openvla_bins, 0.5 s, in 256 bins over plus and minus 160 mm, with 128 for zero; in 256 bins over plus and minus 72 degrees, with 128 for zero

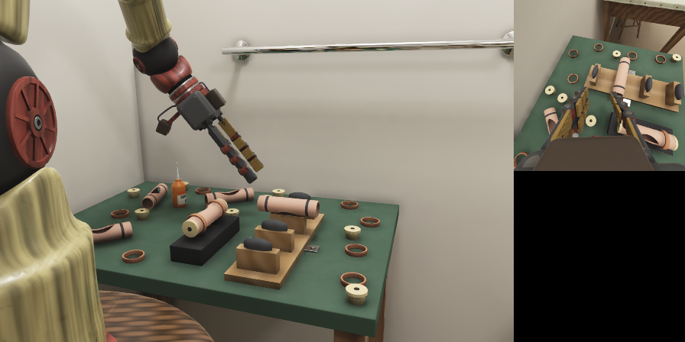R -17 -4 869, 62 77 18, -5 26 -96, 45. Camera 336, -2 -97 -26

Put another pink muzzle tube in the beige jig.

77 139 199 124 91 135 88
